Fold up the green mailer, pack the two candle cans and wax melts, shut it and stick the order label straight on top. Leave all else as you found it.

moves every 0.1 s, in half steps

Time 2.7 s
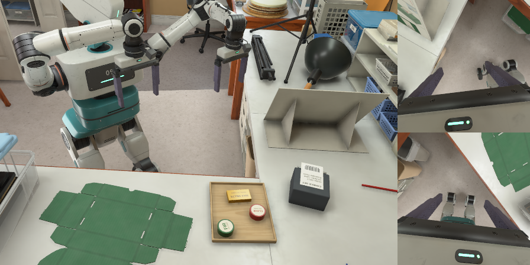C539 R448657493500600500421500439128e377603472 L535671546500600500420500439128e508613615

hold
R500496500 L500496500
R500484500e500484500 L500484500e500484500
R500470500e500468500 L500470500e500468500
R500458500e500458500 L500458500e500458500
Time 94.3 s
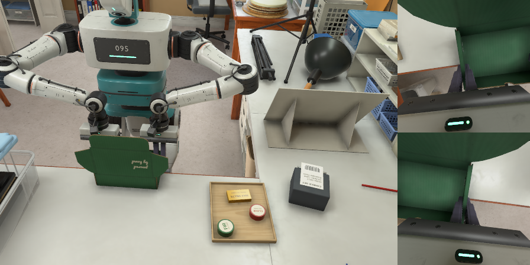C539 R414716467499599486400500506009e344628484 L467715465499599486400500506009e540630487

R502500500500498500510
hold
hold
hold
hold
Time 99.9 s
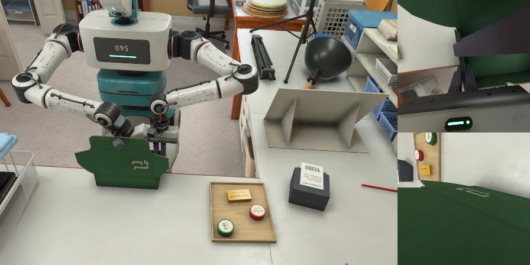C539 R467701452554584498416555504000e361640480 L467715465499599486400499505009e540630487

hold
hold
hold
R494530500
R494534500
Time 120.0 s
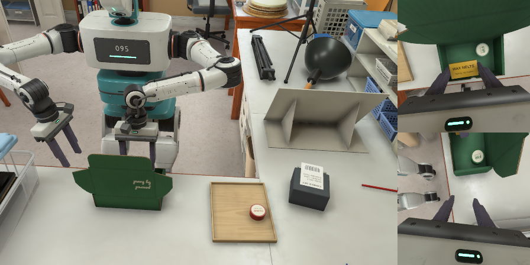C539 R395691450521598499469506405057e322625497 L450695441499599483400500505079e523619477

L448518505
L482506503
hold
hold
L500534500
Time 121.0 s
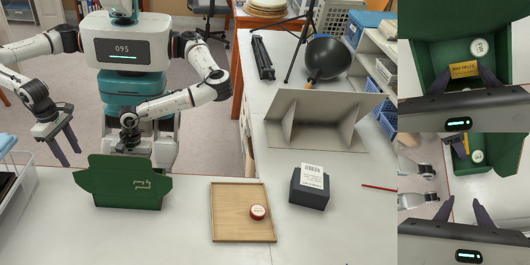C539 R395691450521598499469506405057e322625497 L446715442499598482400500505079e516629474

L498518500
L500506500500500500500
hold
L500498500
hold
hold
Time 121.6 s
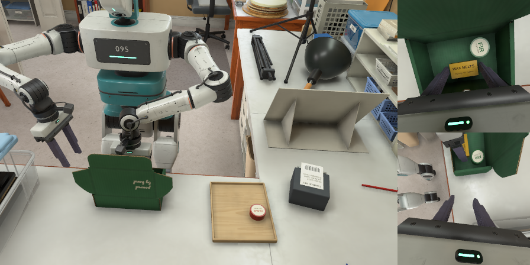C539 R395691450521598499469506405057e322625497 L446717442499598483400500506090e516630474

L500500500
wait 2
L500462500
L500422500
L500406500
L508414499502500500497
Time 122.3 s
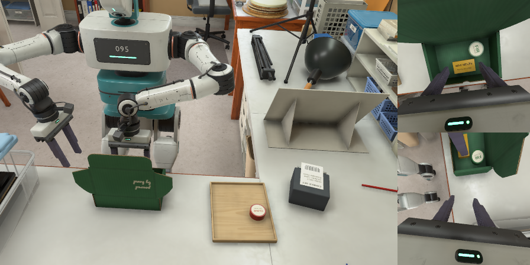C539 R395691450521598499469506405057e322625497 L446701442499598482400500506090e518624475

L540446491502496500500e531468514
L575480481500492500495
L591496478500492500500
L593498478500492498494
L591496478500492498500
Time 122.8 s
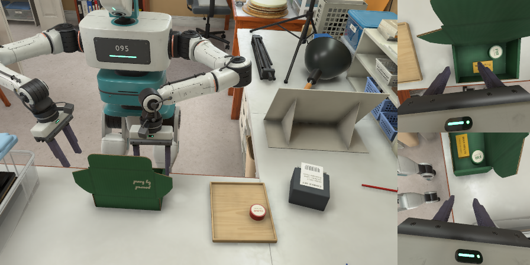C539 R395691450521598499469506405057e322625497 L467695437500598482400500499083e532621482

L593494476500492500500e557498538
L593496476500492500500e548494537
L593496476500490498496
L593494478500490498500
L593496478500492500500
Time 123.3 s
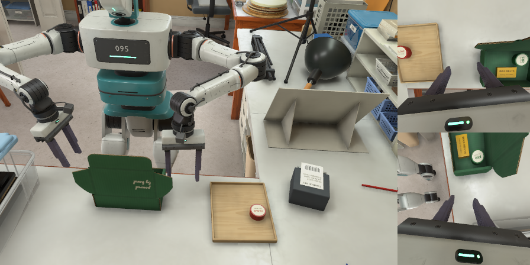C539 R395691450521598499469506405057e322625497 L492694431501598483400500491079e545621492

L595500476500492500500
L598502472500490498500
L600504471500490498500
L600504473500492500500e520502523
L600504473500490500500e515500519
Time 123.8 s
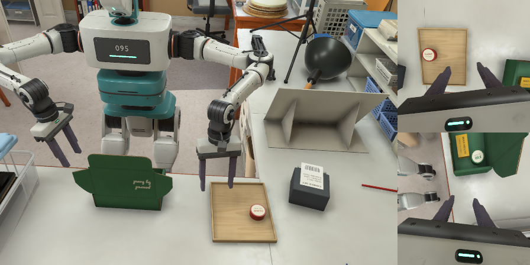C539 R395691450521598499469506405057e322625497 L520695423502599483401499483079e553623500

L602502471500490498500e511504515
L602504473500492498500e507502510
L600504473500490498500
L600502471498490498500
L593502474498492498500
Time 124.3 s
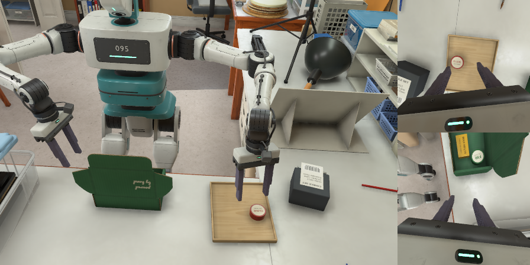C539 R395691450521598499469506405057e322625497 L547696416504599484403500474079e554624502

L559502484
L520500495500498498500
R500500500 L500500498
hold
L498506500
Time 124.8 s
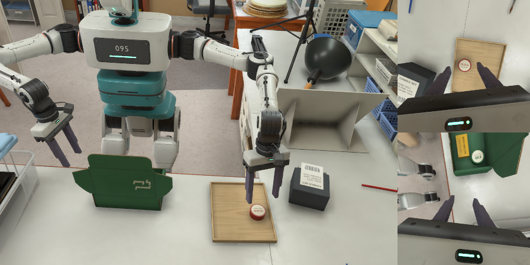C539 R395691450521598499469506405057e322625497 L552696415505598483404500473079e553625501

L498532500
L498558500500500500496
L498566498
L500558500500500500494
L500548500
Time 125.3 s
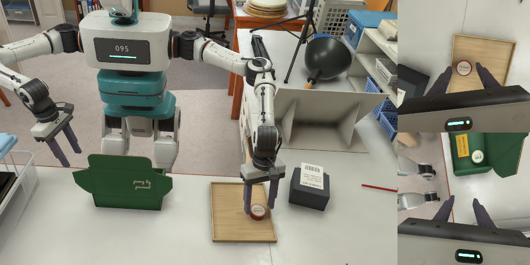C539 R395691450521598499469506405057e322625497 L552710415505599484404500473073e553630499

L500538500e496508494
L500522500
L500506500498500500500
L500504500498500502474
L500506500500500502500
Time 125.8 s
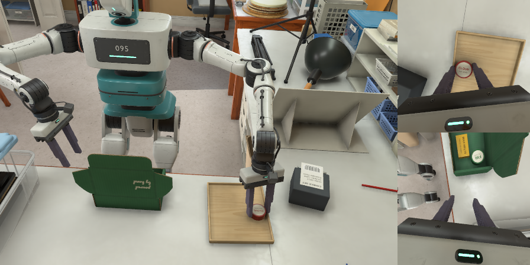C539 R395691450521598499469506405057e322625497 L552714415505598483404500473052e552631499

L500506500
hold
L500506500500500500495
hold
hold
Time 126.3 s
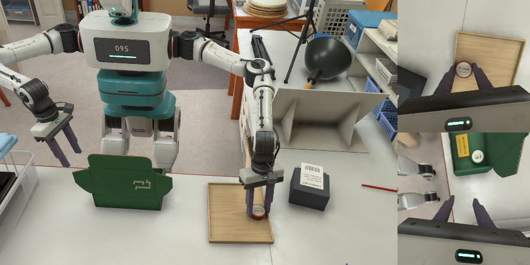C539 R395691450521598499469506405057e322625497 L552714415506598483404501473052e552631499

R529510488498488500503 L494466502500502502500
R559520478494478500506 L486428505
R571522477494474500500e557504458 L462416508500504502500e509482507
R569522478494474500500e533500478 L437430516500506500500e507470510
R567528480494478500500e558512468 L419454519500508500500e502470504
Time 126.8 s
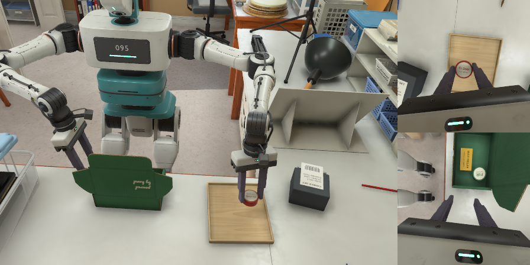C539 R411696445521598499489501401063e333626489 L542697417505598482403500476052e554625502

R559532484496484502500e554518472 L409474522500508502500
R536522492498492500500 L405490522502510500500
R512506497 L405492522502510500500
L401494524500510502500
L401496524500510502500
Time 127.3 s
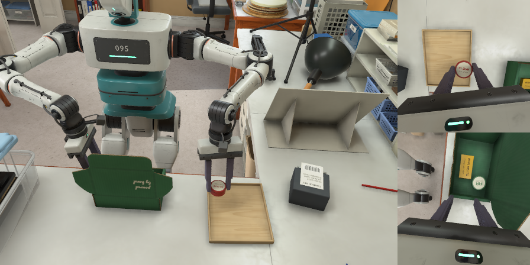C539 R417700443521598499494500400063e340629485 L515694423503598482401500485052e553623500

L403496522502510500500e478492475
L403496522502510500500e472488470
L403496518500510502500e468488468
L403496512500510502500
L400498506500510502500
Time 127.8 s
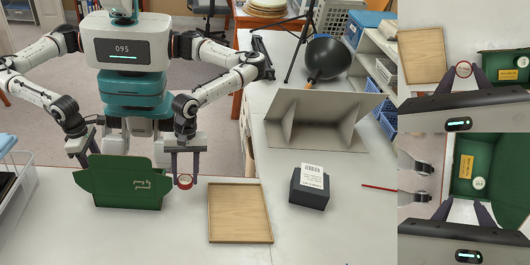C539 R417700443521598499494500400063e340629485 L489693428501598483400500495052e544620491

L400500504500510500500
L400500502500510500500
L402502502500510502500
L404514504500510502500e435500462
L414524504500510500500e442502470
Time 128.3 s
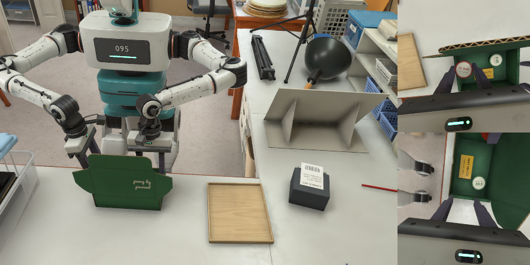C539 R417700443521598499494500400063e340629485 L462695429500599483400500504052e528620480

L448516501
L484506501
hold
hold
hold
hold
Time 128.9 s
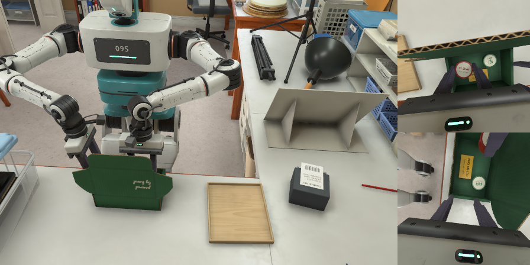C539 R417700443521598499494500400063e340629485 L457697429499599483400500505052e523621477

L500530498
L500562496500502500500
L500570496
L500560496
L500546500
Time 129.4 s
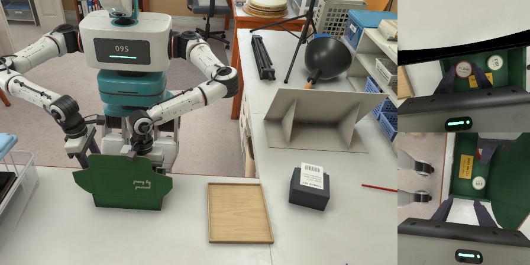C539 R417700443521598499494500400063e340629485 L457710428499599483400500506052e522628476

L500534500498500500511
L500518500
hold
hold
hold
